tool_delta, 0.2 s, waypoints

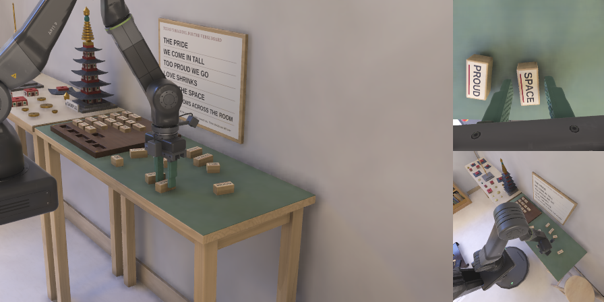R -141 557 1317, 0 100 0, 72 0 -70, 38. Base. Camera 1324, 1 34 94, 100 -3 0

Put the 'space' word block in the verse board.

R500499502500500500500 B500500500
